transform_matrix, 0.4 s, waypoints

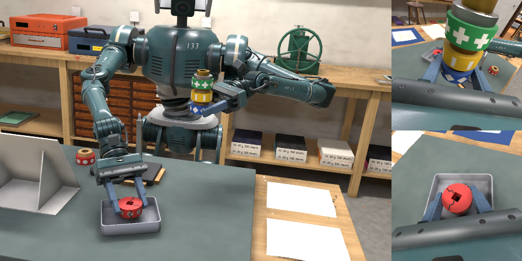R 743 45 61, 62 50 -60, 63 -78 0, 55. L 512 156 237, 69 -68 -25, -71 -71 -1, 55. Base. Camera 1483 294 546, -93 -14 -35, -17 98 6
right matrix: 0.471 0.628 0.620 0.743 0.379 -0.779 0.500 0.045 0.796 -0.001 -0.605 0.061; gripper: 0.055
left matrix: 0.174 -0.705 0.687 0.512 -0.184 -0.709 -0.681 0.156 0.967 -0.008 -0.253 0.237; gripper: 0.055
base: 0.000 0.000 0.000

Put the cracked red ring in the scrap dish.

right matrix: 0.469 0.626 0.624 0.745 0.378 -0.780 0.499 0.045 0.799 0.002 -0.602 0.041; gripper: 0.045
left matrix: 0.173 -0.706 0.687 0.511 -0.183 -0.709 -0.681 0.155 0.968 -0.008 -0.251 0.238; gripper: 0.045
